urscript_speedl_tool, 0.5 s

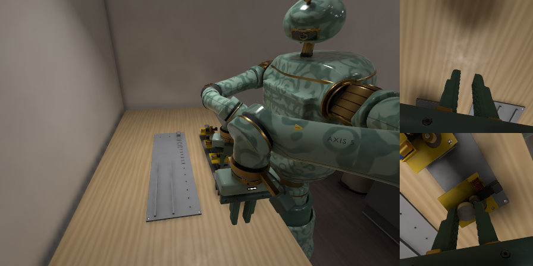R 102 413 526, 0 100 -1, 98 0 -19, 23. L 93 349 274, 0 100 1, -99 0 -17, 18. Base. Camera 495, 1 47 88, 100 -1 0

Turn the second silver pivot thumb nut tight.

speedl(in_tool([-0.001, 0.001, 0.001, 0.00, 0.00, -0.37]), a=5) # right
rq_move(166) # right
speedl(in_tool([0.000, 0.000, 0.000, 0.00, 0.00, 0.00]), a=5) # left
rq_move(212) # left
set_base([0.000, 0.000, 0.000])
